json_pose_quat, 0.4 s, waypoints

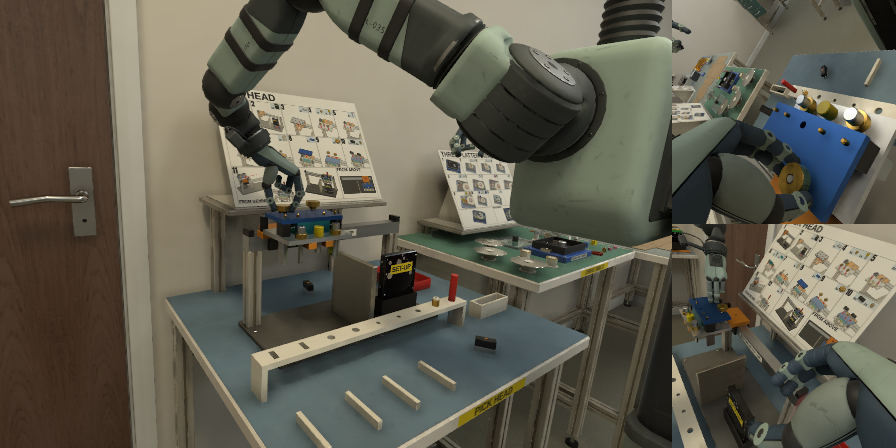R 379 -148 398, -29 50 -82, 87 50 -1, 35, tips 12 15 104, 20 63 105, 5 64 105, -9 34 55. L 479 280 275, 0 0 -100, 29 96 -1, 19, tips 11 -24 104, 20 -56 106, 4 -55 105, -9 -36 47. Base. Camera -171 629 401, 79 -58 -21, -58 -81 5
{"right": {"position": [0.379, -0.148, 0.398], "rotation": [0.264, -0.478, -0.825, -0.147], "gripper": 0.035, "thumb": [0.012, 0.015, 0.104], "index": [0.020, 0.063, 0.105], "middle": [0.005, 0.064, 0.105], "ring": [-0.009, 0.034, 0.055]}, "left": {"position": [0.479, 0.280, 0.275], "rotation": [0.002, -0.146, -0.989, 0.003], "gripper": 0.019, "thumb": [0.011, -0.024, 0.104], "index": [0.020, -0.056, 0.106], "middle": [0.004, -0.055, 0.105], "ring": [-0.009, -0.036, 0.047]}, "base": [0.000, 0.000, 0.000]}

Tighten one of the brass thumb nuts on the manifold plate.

{"right": {"rotation": [0.263, -0.478, -0.825, -0.147], "gripper": 0.036, "thumb": [0.013, 0.015, 0.104], "ring": [-0.009, 0.034, 0.054]}, "left": {"position": [0.478, 0.282, 0.275], "rotation": [0.006, -0.371, -0.928, -0.002], "gripper": 0.005, "thumb": [0.014, -0.037, 0.100], "index": [0.018, -0.045, 0.102], "middle": [0.004, -0.045, 0.102]}}
